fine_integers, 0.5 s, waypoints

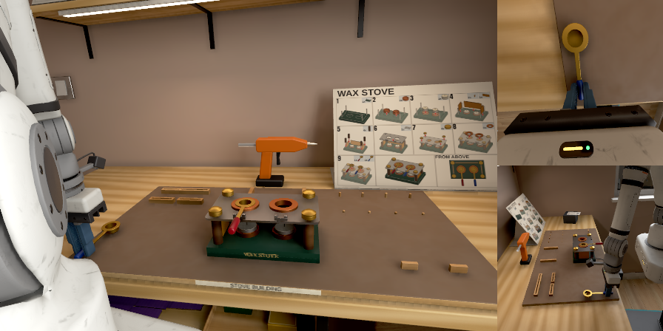R 348 275 25, 8 2 -100, 15 -99 0, 11. Base. Camera -13 -204 329, 90 33 -30, 32 -94 -6
34847,27487,2478,-31213,-2301,-1228,1051,0,0,0

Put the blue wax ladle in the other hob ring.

35161,25728,8057,-31197,-2294,-1225,45,-8,0,1
